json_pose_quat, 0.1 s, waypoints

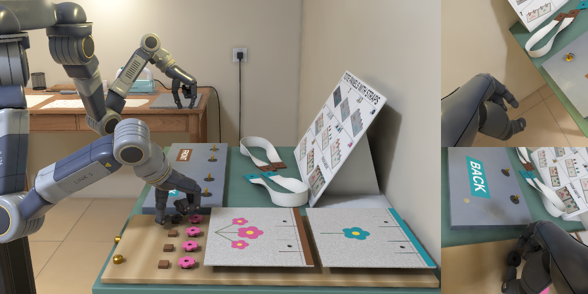R 427 -215 19, 0 0 -100, 64 77 0, 19, tips 17 23 106, 17 71 107, 7 43 74, -10 40 66, -21 39 59. L 372 441 128, 0 0 -100, -100 0 0, 10, tips 16 -29 125, 15 -64 126, 7 -44 74, -10 -41 66, -22 -39 60. Base. Camera 570 -1115 473, -5 95 -30, 100 5 -1
{"right": {"position": [0.427, -0.215, 0.019], "rotation": [0.001, -0.342, -0.940, 0.001], "gripper": 0.019, "thumb": [0.017, 0.023, 0.106], "index": [0.017, 0.071, 0.107], "middle": [0.007, 0.043, 0.074], "ring": [-0.010, 0.040, 0.066], "little": [-0.021, 0.039, 0.059]}, "left": {"position": [0.372, 0.441, 0.128], "rotation": [0.001, 0.707, -0.707, 0.001], "gripper": 0.010, "thumb": [0.016, -0.029, 0.125], "index": [0.015, -0.064, 0.126], "middle": [0.007, -0.044, 0.074], "ring": [-0.010, -0.041, 0.066], "little": [-0.022, -0.039, 0.060]}, "base": [0.000, 0.000, 0.000]}

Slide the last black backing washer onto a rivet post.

{"right": {"position": [0.427, -0.215, 0.018], "rotation": [0.001, -0.343, -0.939, 0.000], "gripper": 0.013, "thumb": [0.017, 0.027, 0.106], "index": [0.017, 0.067, 0.107], "ring": [-0.010, 0.041, 0.066], "little": [-0.021, 0.039, 0.060]}, "left": {"rotation": [-0.001, 0.707, -0.707, 0.003], "middle": [0.007, -0.043, 0.073], "ring": [-0.010, -0.041, 0.065], "little": [-0.021, -0.038, 0.059]}}
